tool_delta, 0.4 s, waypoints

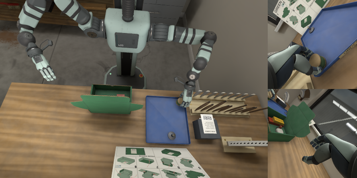R -381 655 361, 24 91 -35, 49 -42 -77, 46, tips 13 10 104, 17 69 105, 4 68 106, -10 69 102. L 377 829 296, 0 100 0, 2 0 100, 43, tips 13 -11 105, 17 -67 105, 3 -66 105, -11 -68 102. Base. Camera 1687, 7 91 41, 100 -7 0

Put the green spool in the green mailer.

R500500500500500500501t500500500i501499501m500500500r500500500 L500500500500500500482t501480497i500510499m500505499r500506500 B500500500
